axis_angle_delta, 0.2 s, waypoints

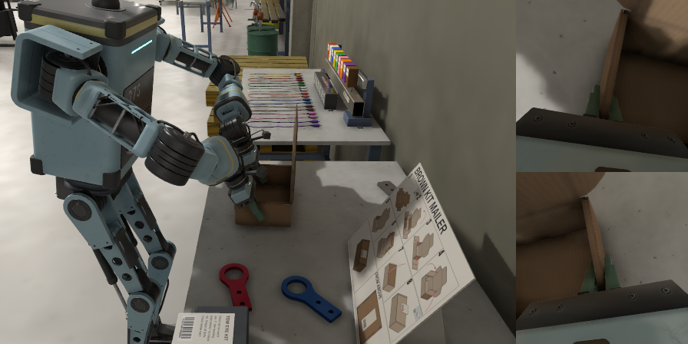R 453 -118 37, 51 2 -86, 1 -100 -2, 11. L 445 126 26, 49 0 -87, 1 -100 0, 9. Base. Camera 522 -1150 725, -7 88 -47, 100 8 1

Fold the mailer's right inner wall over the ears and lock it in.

right position: 0.0 -0.2 -0.4; rotation: -0.96 0.26 0.04 1.0; gripper: 0.0
left position: 0.1 0.0 0.0; rotation: 0.17 -0.99 -0.03 0.8; gripper: 0.0
base: 0.0 0.0 0.0
